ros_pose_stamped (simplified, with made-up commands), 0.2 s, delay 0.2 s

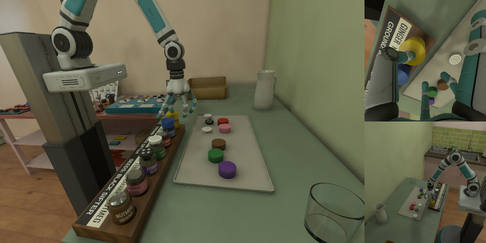R 494 4 131, -1 0 -100, 93 -37 -1, 76, tips 0 -45 145, 112 -36 130, 27 37 147, -27 37 147, -110 -36 132. Base. Camera 646 -690 390, -19 90 -40, 98 17 -9
pose: {position: {x: 0.4935, y: 0.0044, z: 0.1315}, orientation: {x: -0.829, y: -0.559, z: 0.003, w: 0.003}}
gripper: {position: 0.0758}
thumb: {thumb_x: 0.0000, thumb_y: -0.0454, thumb_z: 0.1453}
index: {index_x: 0.1120, index_y: -0.0363, index_z: 0.1298}
middle: {middle_x: 0.0272, middle_y: 0.0374, middle_z: 0.1467}
ring: {ring_x: -0.0271, ring_y: 0.0371, ring_z: 0.1469}
little: {little_x: -0.1096, little_y: -0.0356, little_z: 0.1322}
base: {forward: 0.0000, left: 0.0000, turn_left: 0.000}

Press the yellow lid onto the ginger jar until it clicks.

pose: {position: {x: 0.4918, y: 0.0040, z: 0.1094}, orientation: {x: -0.829, y: -0.559, z: 0.000, w: -0.002}}
gripper: {position: 0.0771}
thumb: {thumb_x: 0.0000, thumb_y: -0.0472, thumb_z: 0.1474}
index: {index_x: 0.1130, index_y: -0.0363, index_z: 0.1288}
middle: {middle_x: 0.0273, middle_y: 0.0375, middle_z: 0.1467}
ring: {ring_x: -0.0272, ring_y: 0.0373, ring_z: 0.1468}
little: {little_x: -0.1137, little_y: -0.0366, little_z: 0.1282}
